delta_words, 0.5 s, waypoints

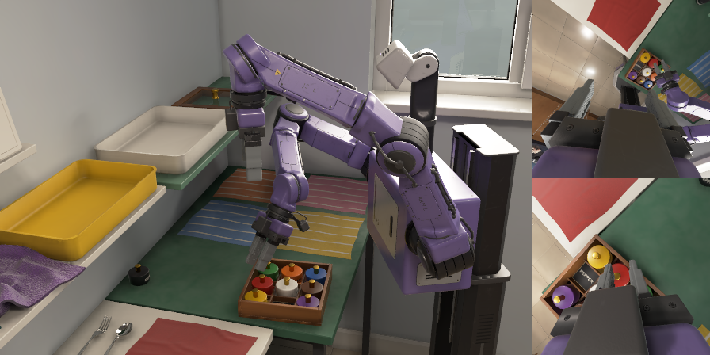R -54 837 1337, -45 82 -35, -62 0 79, 29. L -45 479 1128, 0 100 0, -11 0 99, 94. Base. Camera 1709, -1 41 91, 100 3 0

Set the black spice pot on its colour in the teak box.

R left 195 down 15 away 68 cw 21 open 1 L right 0 B500500500
